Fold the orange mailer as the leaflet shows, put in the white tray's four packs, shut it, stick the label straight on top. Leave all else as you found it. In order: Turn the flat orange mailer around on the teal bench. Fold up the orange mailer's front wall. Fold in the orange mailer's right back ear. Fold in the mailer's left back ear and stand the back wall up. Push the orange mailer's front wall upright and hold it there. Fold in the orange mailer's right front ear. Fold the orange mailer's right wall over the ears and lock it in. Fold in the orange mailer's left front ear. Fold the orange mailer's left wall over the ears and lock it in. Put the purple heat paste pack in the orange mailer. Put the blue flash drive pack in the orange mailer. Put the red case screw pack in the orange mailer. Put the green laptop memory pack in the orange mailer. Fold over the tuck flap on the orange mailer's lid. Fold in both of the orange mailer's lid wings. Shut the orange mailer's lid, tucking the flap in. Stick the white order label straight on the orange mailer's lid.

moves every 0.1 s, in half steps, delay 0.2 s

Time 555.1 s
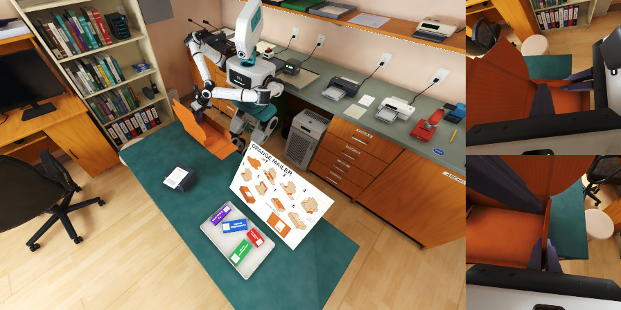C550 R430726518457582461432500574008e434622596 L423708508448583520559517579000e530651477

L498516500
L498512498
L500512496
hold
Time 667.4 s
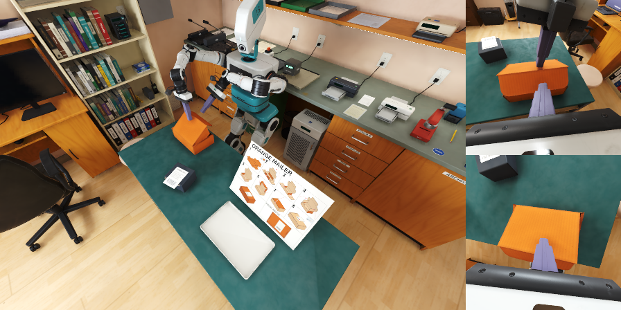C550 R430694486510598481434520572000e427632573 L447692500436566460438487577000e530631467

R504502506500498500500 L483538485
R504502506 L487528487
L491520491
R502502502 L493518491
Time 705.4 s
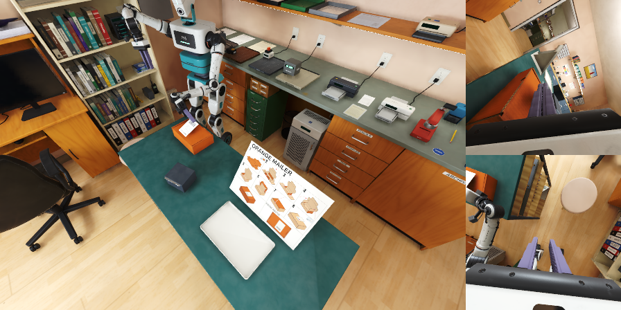C550 R351664592514598484420521556030e314599672 L436705490558513419486404475000e459696586

L504520502
L500506502502500500512
L498494500
L498488498
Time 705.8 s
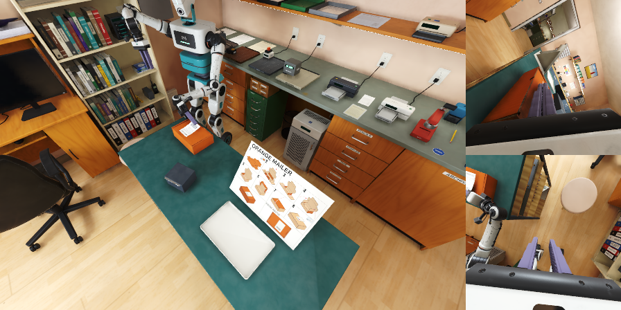C550 R351664592514598484420521556030e314599672 L437708491558513420486405474000e459697588

hold
L500496498
L498498498509502489500
L496498498520504477500
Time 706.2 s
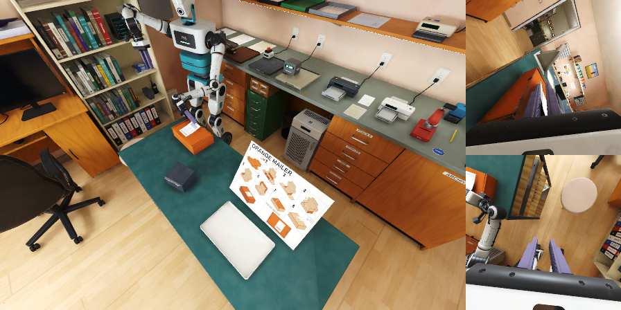C550 R351664592514598484420521556030e314599672 L436706490558513420486405474012e459697587

L496498498528504468500
L496498496533504462500
L496498496535506460500
L496500498535506462500
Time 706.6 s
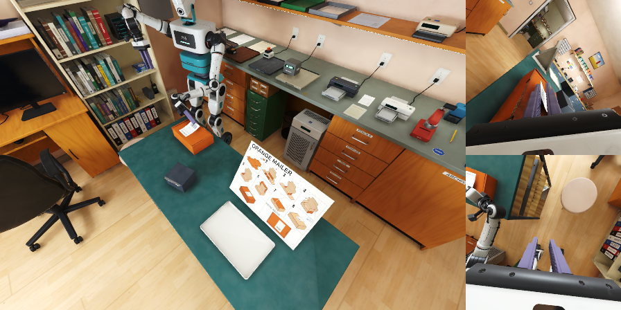C550 R351664592514598484420521556030e314599672 L436706489559516421461420455012e458695585

L498498498530504466500
L498500500526504474500
L508498507515502485500
L517492515e526504496
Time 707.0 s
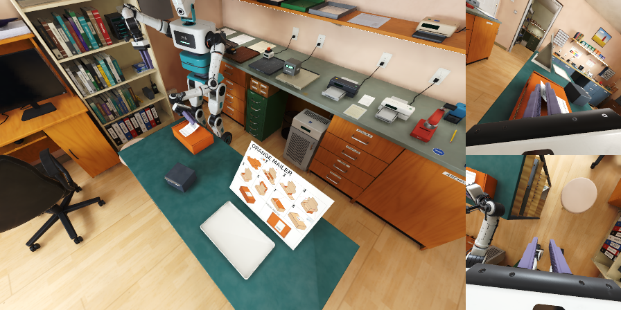C550 R351664592514598484420521556030e314599672 L435706489560519423444441442012e457692583

L523488520
L521486517
L513490511
hold
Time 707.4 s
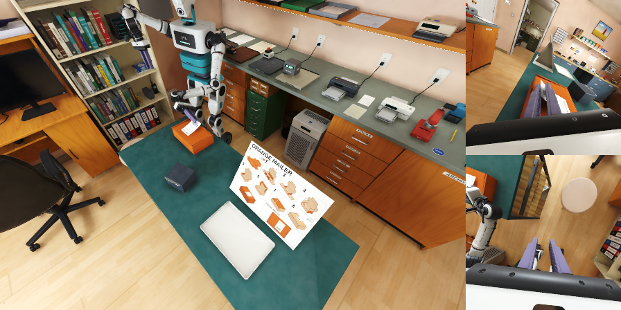C550 R352664592514598484420521556030e314600672 L439704493560519423443443441012e463694583

hold
hold
hold
L500500500491498509500
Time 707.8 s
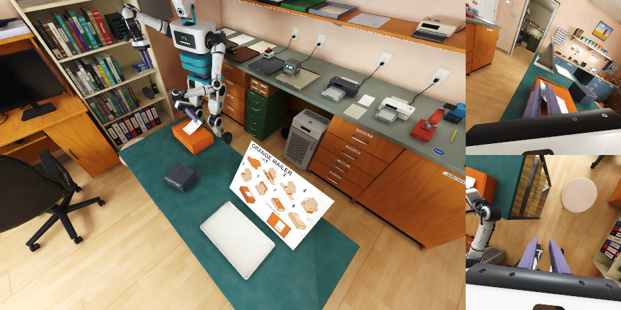C550 R351664592514598484420521556030e314599672 L440703493561519423443443441012e464694583

L500500500481496521500
L500498500472496530500
L500496500470496534500
L500498500468496536500
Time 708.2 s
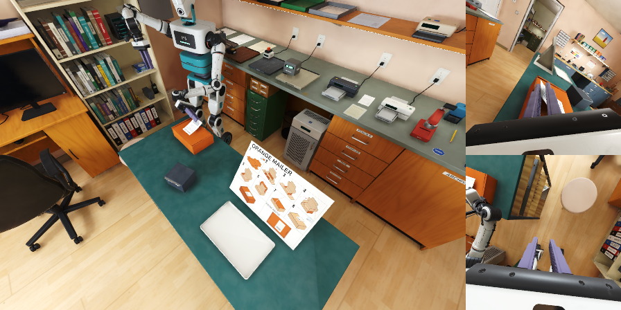C550 R351664592514598484420521556030e314599672 L440703493560517422456426450012e464695584

L500498500468496536500
L500498500474496530500
L500498500480496523488
L500500500489498511500
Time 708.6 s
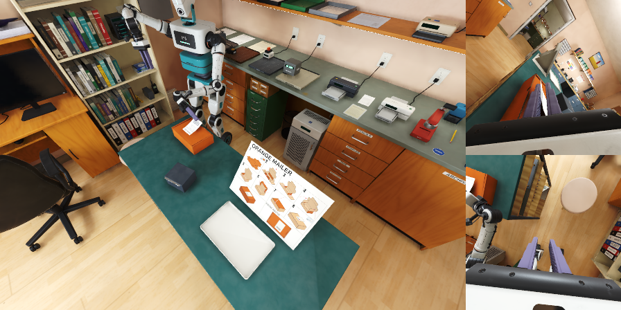C550 R352664592514598484420521556030e314599672 L440702493558515420478408467012e464697587

L500500500496500504500
hold
hold
L500490500
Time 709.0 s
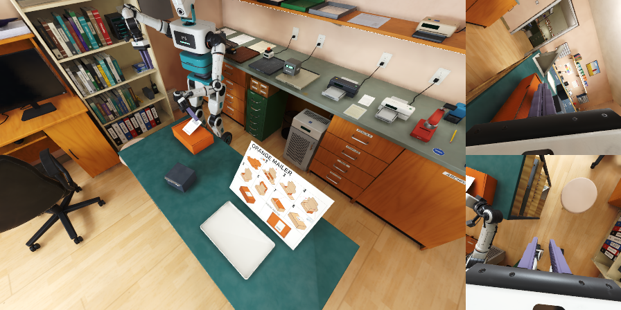C550 R352664592514598484420521556030e314599672 L440702493558514420481406470000e464698587

L500480500
L498468498
L494462494498500500500
L485460487490498499500
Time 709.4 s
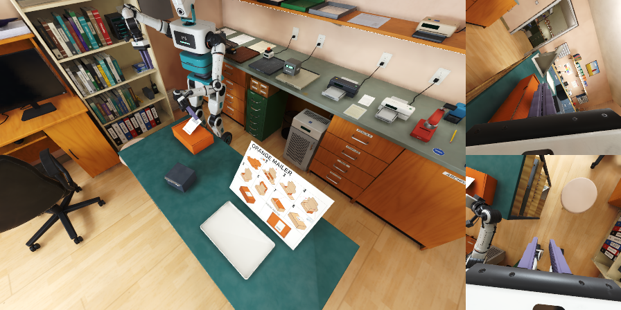C550 R352664592514598484420521556030e314599672 L439698493558514420481406470000e464697586

L477464482484498497500
L479474483484500497500
L485482487488500497500
L492490493492500499500
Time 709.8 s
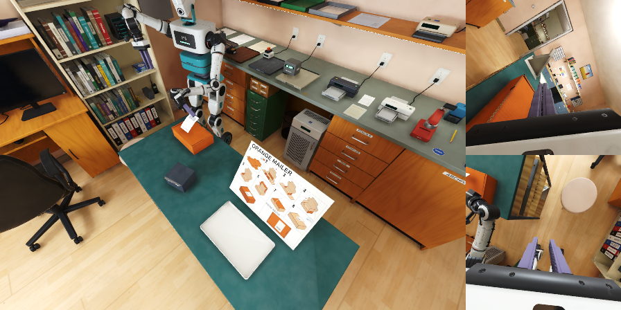C550 R351664592514598484420521556030e314599672 L436691490559506419480404479000e460694584

hold
L500502500500502500500
hold
hold
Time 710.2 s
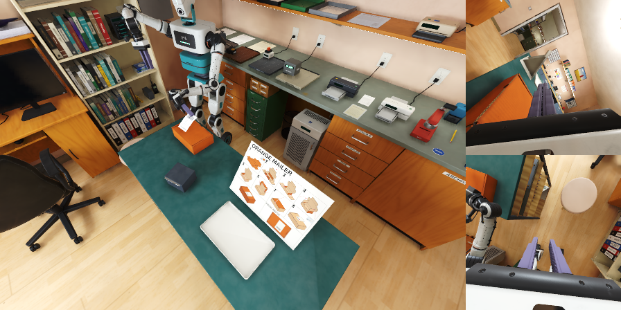C550 R351664592514598484420521556030e314599672 L435690489558503419480404482000e459693584

L498512500502508502500
L496526500504514504500
L498534498504510502500
L498536498
